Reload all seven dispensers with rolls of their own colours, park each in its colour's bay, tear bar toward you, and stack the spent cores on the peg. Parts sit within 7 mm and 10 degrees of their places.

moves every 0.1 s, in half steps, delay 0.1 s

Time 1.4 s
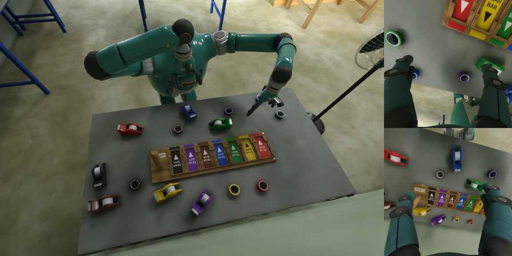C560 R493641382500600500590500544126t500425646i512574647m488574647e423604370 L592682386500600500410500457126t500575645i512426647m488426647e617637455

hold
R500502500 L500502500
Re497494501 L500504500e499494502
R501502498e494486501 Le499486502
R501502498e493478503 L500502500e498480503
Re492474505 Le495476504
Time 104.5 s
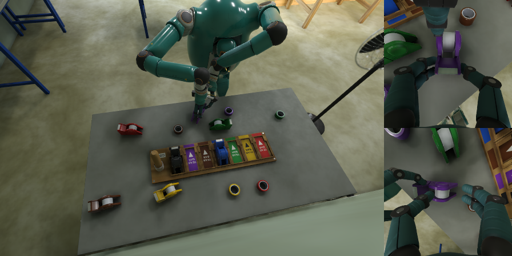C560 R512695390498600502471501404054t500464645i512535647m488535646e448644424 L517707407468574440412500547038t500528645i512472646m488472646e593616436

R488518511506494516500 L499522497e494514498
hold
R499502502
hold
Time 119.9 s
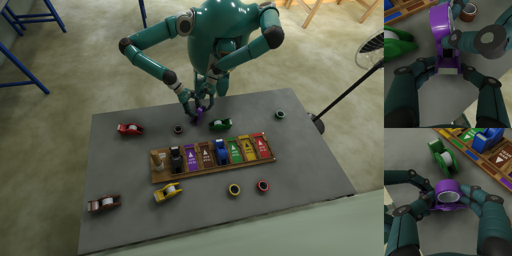C560 R510701394562572469455500411044t500470645i512530646m488531646e417651460 L517709407468573440412500547038t500528645i512472646m488472646e592618436

R491516503487500475500
R491518503486500474500
R488518504487500475500t500516496i500487497m500486497
R491520503492500483500t500506499i500495499m500495499
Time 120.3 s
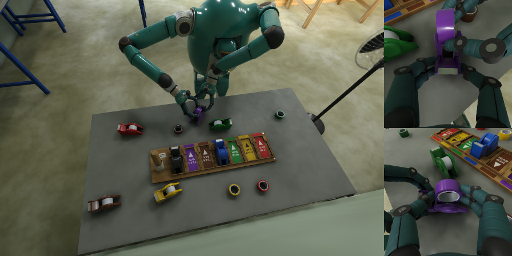C560 R509703395573558463455500411044t500470645i512530646m488531646e414654468 L517709407468573440411500547038t500528645i512472646m488472646e592618436

R494520501t500499500i500501500m500501500
R498514499t500498500i500502500m500502500
R500506500t500497500i500503500m500503500
hold
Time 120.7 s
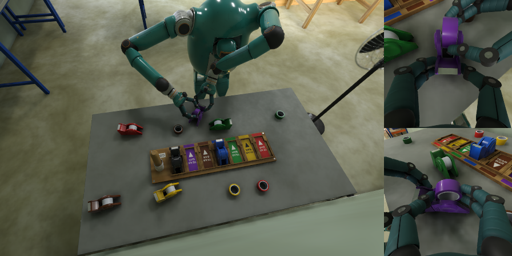C560 R508707395577551461455500411049t500467645i512533646m488533646e414661472 L517709407468573440412500547038t500528645i512472646m488472646e592618436

hold
R504482498
R506466494t500504500i500496500m500496500
R503460492i500490500m500495500
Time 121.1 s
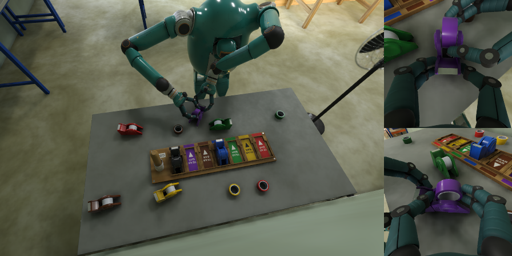C560 R508705395577551461455500411052t500465645i512534646m488534646e414660472 L517709407468573440412500547038t500528645i512472646m488472646e592618436

R497466493t500504500i500495500
Rt500504500i500496500m500495500
R500500500t500504500i500497500m500495500
R501510498t500504500m500495500
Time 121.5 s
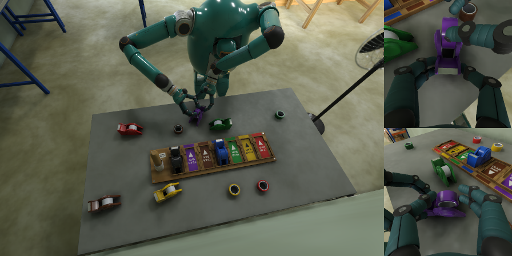C560 R508698394577551461455500411042t500470645i512528646m488529647e414656471 L517709407468573440412500547038t500528645i512472646m488472646e592618436

R499516497t500502500i500498500m500498500
R500518500t500508498i500494499m500494499
R500520500t500501500i500499500m500498500
R500522500t500504500i500497500m500494499
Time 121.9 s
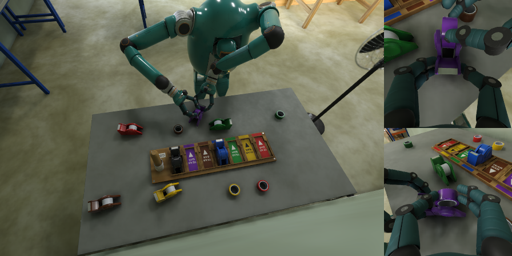C560 R508701394577551461455500411035t500474645i512524646m488527647e414658471 L517709407468573440412500547038t500528645i512472646m488472646e592618436

R500520500t500503500i500498500m500494499
R500518500t500502500i500499500m500498500
R498514499t500499500i500503500m500502500
Rt500497500
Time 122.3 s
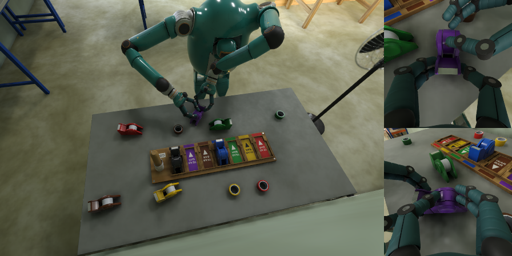C560 R508705394577551462455500411029t500477645i512522646m488523646e415661471 L517709407468573440412500547038t500528645i512472646m488472646e592618436

hold
hold
hold
R495480504t500499500i500501500
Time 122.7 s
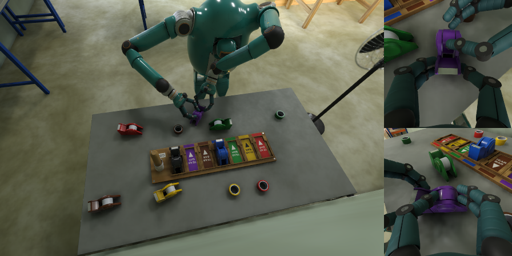C560 R508706394577551461455500411035t500474645i512525646m488526647e415662471 L517709407468573440412500547038t500528645i512472646m488472646e592618436

R487458508
R479438510
R475426513e481436521
R479430510e485440519
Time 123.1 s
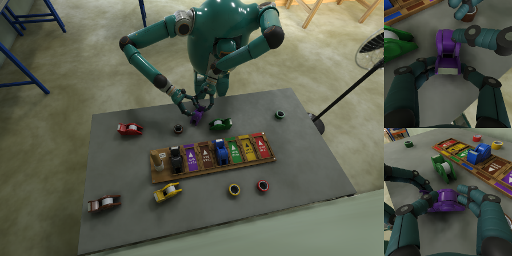C560 R504696395577551461455500411036t500473645i512526646m488527647e411651475 L517709407468573440412500547038t500528645i512472646m488472646e592618436

R486444507 L501498498
R492470505 L503480499
L508458498500498500500
L531442496501490498500
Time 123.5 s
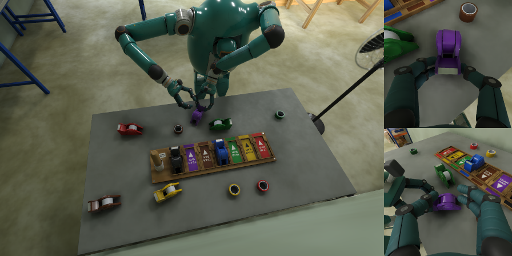C560 R502686397577551462455500411036t500473645i512526646m488527647e410645477 L518706407468573440412500547038t500528645i512472646m488472646e593614436

L559434493503480499500
L583430494503472499500e554432516
L598432492503468499500e560430522
L603432493501466498500e564432527
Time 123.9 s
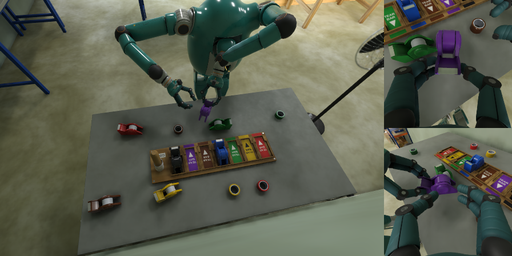C560 R502686397577551461455500411036t500473645i512526646m488527647e410645477 L530694406477574437406500535038t500528645i512472646m488472646e601604439

L604434494500466500500e566442531
L607442493500466500500e568454532
L614450493500464500500e570458536
L616462497501462498500
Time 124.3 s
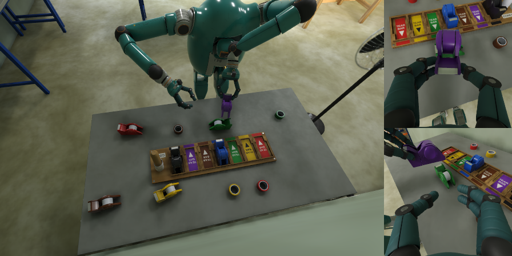C560 R502686397577551461455500411036t500473645i512526646m488527647e410645477 L556678404495575434400500507038t500528645i512472646m488472646e620589447

L618472498501460498500
L621484500501460498500e563488531
L622494503498460499500e559492531
L621502505498460499500e558500528
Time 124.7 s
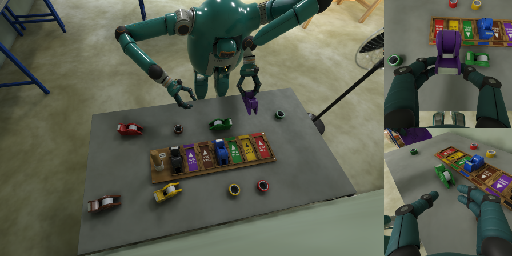C560 R502686397577551461455500411036t500473645i512526646m488527647e410645477 L583673404515575436403500477038t500528645i512472646m488472646e635586454

L621506505500460500500e557504530
L620512506501460498500
L620514509501460498500
L621524512501458498500
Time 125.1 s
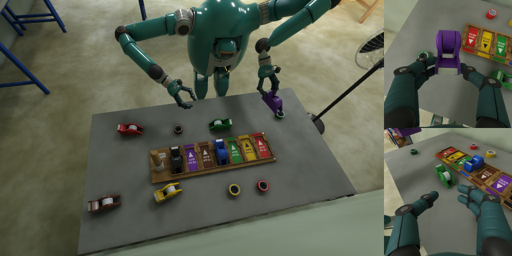C560 R502686397577551461455500411036t500473645i512526646m488527647e410645477 L610675406534575443414500449038t500528645i512472646m488472646e649588461

L619524511498458499500e549518527
L616526513498460499500
L607524512498464496500e553538525
L583522511498472496500
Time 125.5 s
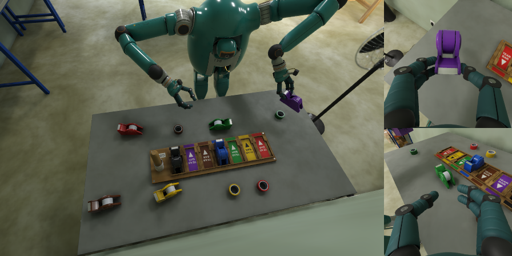C560 R502686397577551461455500411036t500473645i512526646m488527647e410645477 L636680409549575456433500426038t500528645i512472646m488472646e660594467

L557514508498482496500
R500500500 L528506504499490497500
hold
hold
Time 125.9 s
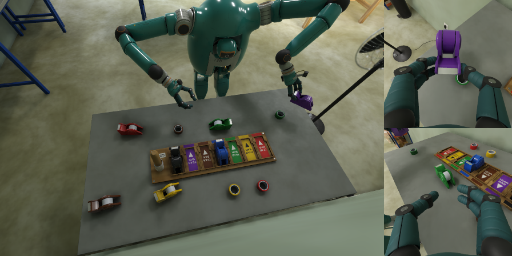C560 R502686397577551461455500411036t500473645i512526646m488527647e410645477 L647683410556573461443500418038t500528645i512472646m488472646e663597469

hold
B501499499
B502498494
B505494484
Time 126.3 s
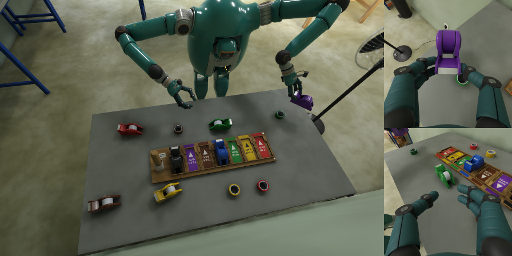C560 R501686397577551461455500411036t500473645i512526646m488527647e410645477 L646683409556573461442500418038t500528645i512472646m488472646e663597468

B510490472
B514486461
B517482451
B519479443
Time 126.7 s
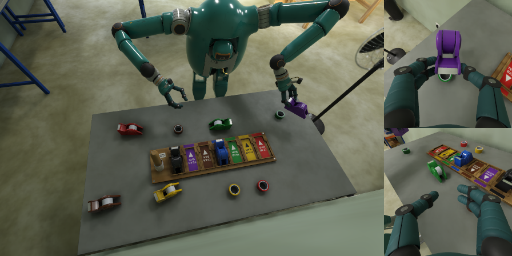C560 R483686396572551453445500417036t500473645i512526646m488527647e402645486 L629683392551573455433500425038t500528645i512472646m488472646e652597448

B522476436
B523474429
B524472425
B525471423
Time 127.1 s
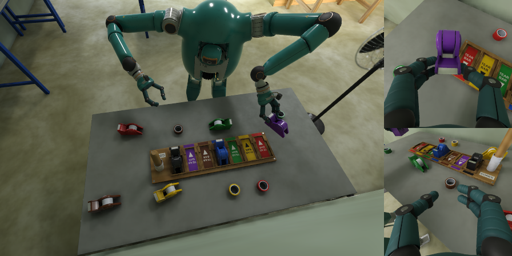C560 R455686400562551440431500428036t500473645i512526646m488527647e393645500 L598683369542573446421500439038t500528645i512472646m488472646e634597425

B526472424
B525472424
B524473427
B522475433
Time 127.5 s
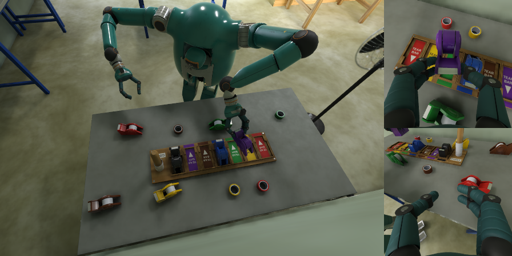C560 R416686413544551426414500448036t500473645i512526646m488527647e382645530 L546683347527573438408501461038t500528645i512472646m488472646e591597388

B520477439
B518480446
B515484455
B512488466
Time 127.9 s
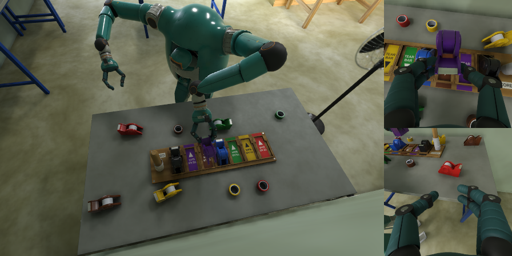C560 R394686427532551420407500463036t500473645i512526646m488527647e379645548 L511683340516573434403501477038t500528645i512472646m488472646e562597373

B508492477
B504496488
hold
hold
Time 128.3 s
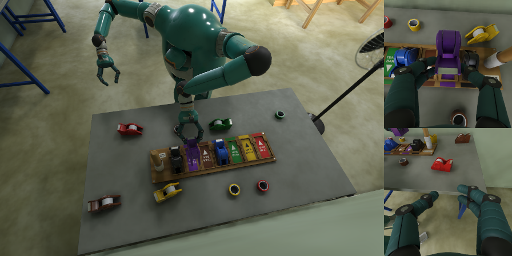C560 R388686432528551419405500468036t500473645i512526646m488527647e379645553 L501683340513573433402501482038t500528645i512472646m488472646e554597370

hold
hold
hold
hold
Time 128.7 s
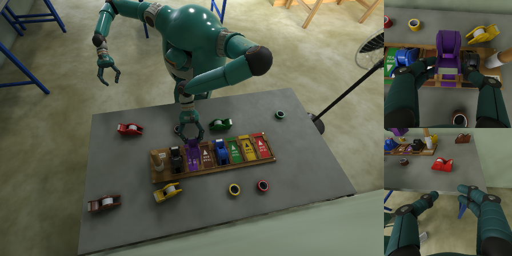C560 R389686432528551419405500468036t500473645i512526646m488527647e379645553 L502683340513573433402500481038t500528645i512472646m488472646e554597370

hold
L492570505
L487630508498502499500t500476492i500519495m500521493
L490606508498504499500e445562474
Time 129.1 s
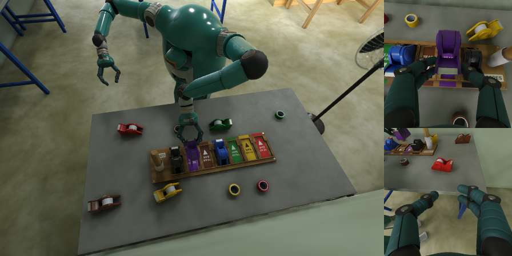C560 R389686432528551419405500468036t500473645i512526646m488527647e379645553 L500697341513573433402501482038t500528645i512472646m488472646e547605366

L495542504e477522492
L499514502
L502516501t500482495i500514497m500516496
L500520500t500494499i500505499m500505499
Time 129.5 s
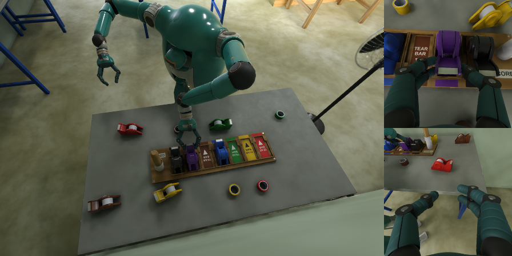C560 R389686432528551419405500468036t500473645i512526646m488527647e379645553 L500703341512572432401500483038t500528645i512472646m488473646e544609365

L500520500t500501500i500499500m500499500
L500512500t500502500i500498500m500498500
Li500498500m500498500
Lt500501500
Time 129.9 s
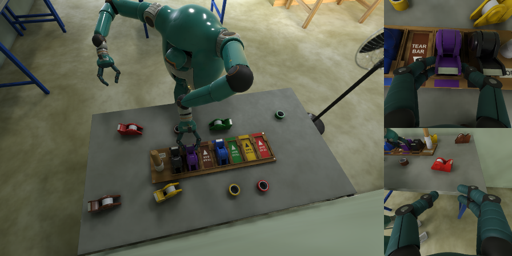C560 R389686432528551419405500468036t500473645i512526646m488527647e379645553 L500707341512573432401500483043t500531645i512470647m488470646e542611364

Lm500499500
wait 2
L502498501
Lt500501500i500499500m500499500
L503500499
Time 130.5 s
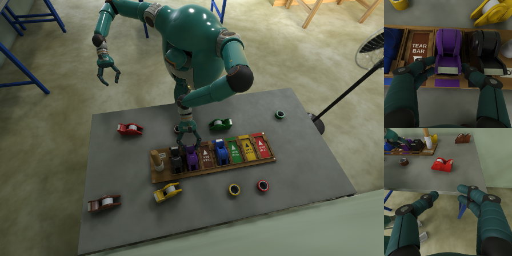C560 R389686432528551419405500468036t500473645i512526646m488527647e379645553 L500707341512573432401500483044t500531645i512469647m488470646e543611364

hold
Lt500501500
hold
L497492508
L496476521
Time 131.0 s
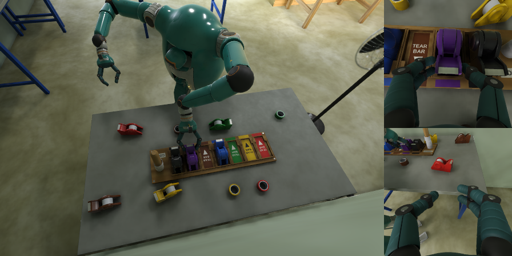C560 R389686432528551419405500468036t500473645i512526646m488527647e379645553 L500707341512573432401500483046t500532645i512469647m488469646e543611364

L493456529501496506500
L489440528501492513500e520460513
L486428507505482529500t500508500i500492500m500492500e550460515
L482420472508468553500e588464519
